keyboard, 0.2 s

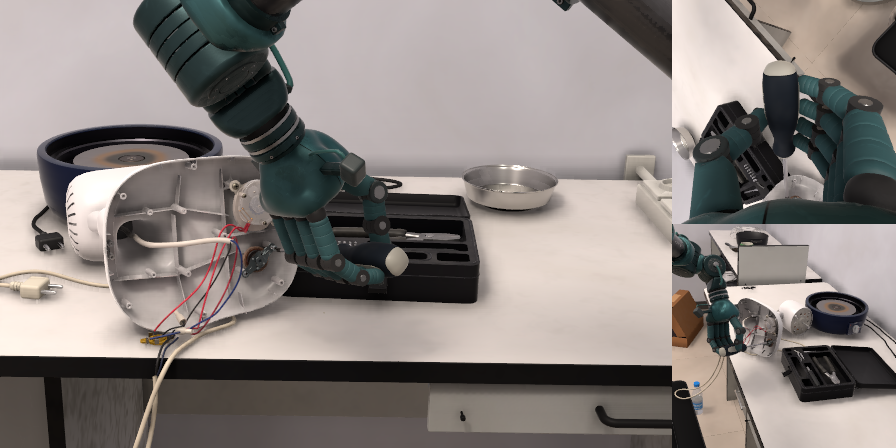R 34 378 999, 56 81 15, -61 53 -58, 24, tips 0 -23 145, 35 19 146, 12 19 146, -12 18 146, -35 16 146. Camera 510, 1 33 94, 100 -2 0

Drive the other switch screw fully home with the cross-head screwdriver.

> w2 x14
